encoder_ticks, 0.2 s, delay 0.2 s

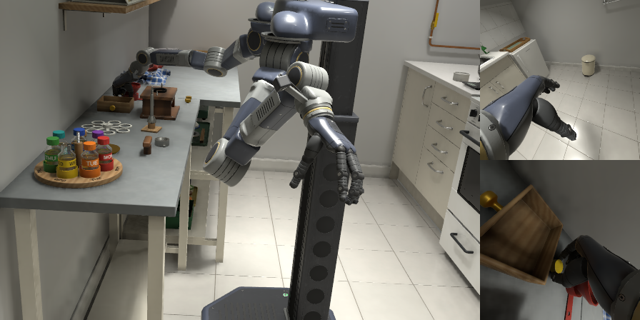R joints 54 69 -61 30 49 -44 -22, 606 -641 16, -6 -34 -94, 99 -17 0, 15, tips 15 25 125, 15 67 126, 7 44 74, -10 40 66, -21 39 60. L joints 51 43 49 119 -30 -93 13, 63 645 185, 24 34 -91, 64 -76 -12, 96, tips 15 12 123, 21 -106 124, 4 -106 125, -13 -107 122, -28 -104 102. Torso joints 589. Base. Camera 289 1512 546, -8 -94 -34, -100 6 7
2661,2829,1349,2395,2603,1548,1803,15,15,25,125,15,67,126,7,44,74,-10,40,66,-21,39,60,2624,2540,2609,3403,1708,995,2198,96,15,12,123,21,-106,124,4,-106,125,-13,-107,122,-28,-104,102,589,0,0,2048

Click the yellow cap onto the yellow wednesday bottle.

2661,2828,1349,2394,2604,1549,1803,0,16,36,122,16,56,123,7,44,70,-10,40,61,-20,39,55,2624,2540,2609,3403,1708,995,2198,96,15,12,123,21,-106,124,4,-106,125,-13,-107,122,-28,-104,102,589,0,0,2048
